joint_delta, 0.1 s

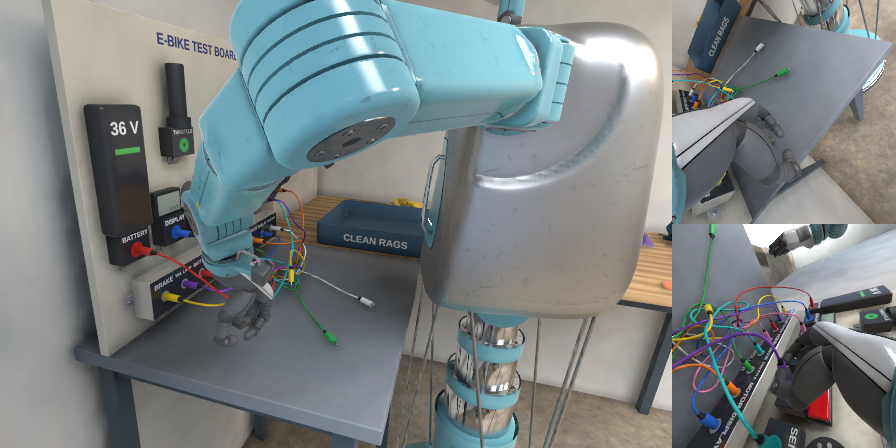R joints 120 23 -145 99 26 -1 46, 547 -85 187, 47 -3 -88, 5 100 0, 2, tips 18 35 107, 19 58 108, 7 45 62. L joints 97 67 -123 110 93 -43 -65, 389 313 81, 18 28 -94, 13 94 31, 13, tips 18 -28 106, 18 -66 108, 6 -44 74. Torso joints 338. Base. Camera 119 744 429, 27 -92 -30, -96 -29 4

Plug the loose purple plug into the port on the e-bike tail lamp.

R501477482457454565563498t501510493i502488493m500500498 L500500500501500500501499t500500500i500500500m500500500 B500500500
